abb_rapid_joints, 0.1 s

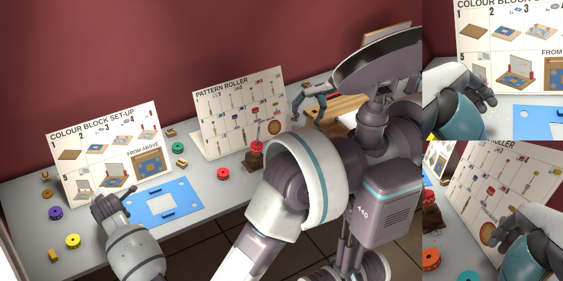R joints 57 58 -68 82 115 -53 -35, 638 -308 115, -29 31 -91, 71 71 2, 68, tips 21 14 153, 34 102 155, 9 102 155. L joints -15 36 32 110 54 -61 21, 469 569 121, 18 -38 -91, -90 -44 0, 67, tips 22 -14 153, 33 -102 154, 9 -102 154. Torso joints 569. Base. Camera -611 716 1467, 65 -30 -70, -40 -92 2
T_ROB_R: MoveAbsJ [56.9,57.9,-67.8,81.6,115.2,-52.8,-34.8], vmax, fine, tool0;
T_ROB_R: g_MoveTo 67.8;
T_ROB_R: Set_thumb [20.9,13.9,153.1];
T_ROB_R: Set_index [33.8,102.1,154.6];
T_ROB_R: Set_middle [9.1,102.1,154.7];
T_ROB_L: MoveAbsJ [-14.6,35.5,31.5,109.8,54.1,-61.4,20.7], vmax, fine, tool0;
T_ROB_L: g_MoveTo 67.4;
T_ROB_L: Set_thumb [21.7,-14.2,153.3];
T_ROB_L: Set_index [33.5,-101.8,154.1];
T_ROB_L: Set_middle [8.8,-102.2,154.1];
Set_torso [568.8];
Set_base [0.0,0.0,0.0];

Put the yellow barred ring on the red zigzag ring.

T_ROB_R: MoveAbsJ [57.1,58.0,-67.9,81.8,114.9,-52.8,-34.5], vmax, fine, tool0;
T_ROB_R: Set_thumb [20.9,13.7,153.1];
T_ROB_R: Set_index [33.7,102.5,154.6];
T_ROB_R: Set_middle [9.0,101.9,154.7];
T_ROB_L: MoveAbsJ [-14.8,35.4,35.9,105.5,53.2,-60.5,20.9], vmax, fine, tool0;
T_ROB_L: g_MoveTo 67.7;
T_ROB_L: Set_thumb [21.7,-13.8,153.2];
T_ROB_L: Set_index [33.4,-102.1,154.0];
T_ROB_L: Set_middle [8.7,-102.5,154.1];
